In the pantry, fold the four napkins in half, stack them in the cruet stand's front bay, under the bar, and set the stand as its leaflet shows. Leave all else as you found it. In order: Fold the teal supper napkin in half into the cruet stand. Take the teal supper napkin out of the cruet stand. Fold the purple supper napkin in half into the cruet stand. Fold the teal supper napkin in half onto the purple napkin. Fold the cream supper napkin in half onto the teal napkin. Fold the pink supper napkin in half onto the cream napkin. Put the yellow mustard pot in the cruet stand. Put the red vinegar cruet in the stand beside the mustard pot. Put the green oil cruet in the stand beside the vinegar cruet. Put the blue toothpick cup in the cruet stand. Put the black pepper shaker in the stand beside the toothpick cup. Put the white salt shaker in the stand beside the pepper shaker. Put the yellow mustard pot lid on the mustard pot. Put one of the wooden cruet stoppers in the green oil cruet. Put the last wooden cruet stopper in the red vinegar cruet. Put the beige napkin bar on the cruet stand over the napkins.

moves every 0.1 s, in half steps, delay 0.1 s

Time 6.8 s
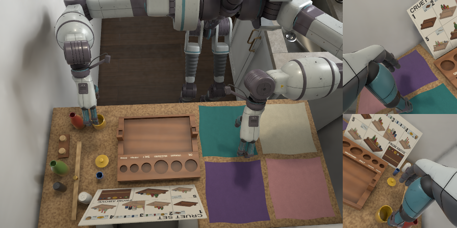C566 R433755362499600500503500400091t522502653i530613655m506614654e398745488 L576752333500600500496500600091t522498653i530386655m506386654e688697385

R596502496500500498500t500510500i500490500m500489500 L532508529t499490500i500510500m500511500
R595504499t500511500i500489500m500489500e493462471 L532510529t500489500i500511500m500511500e533502525
R594504497t500510500i500489500m500489500 L530512529t500490500i500511500m500511500e533504525
R595506499t500510500i500490500m500490500 L530514529t500491500i500511500m500510500e529504524
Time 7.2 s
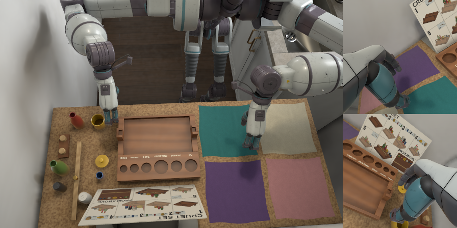C566 R453756361499600500503500400065t522515653i530600655m506600655e396738482 L582754339500600500496500600064t521485653i530400655m506400654e695698390

R594504497501500498500t500508500i500496500m500495500 L530516528t500492500i500505500m500505500
R594506497t500502500i500496500m500496500 L530518528500502500500t500498500i500503500m500503500
R594506497t500502500i500498500 L530520528t500498500
R597506498t500503499i500495499 L528520528i500503500m500502500
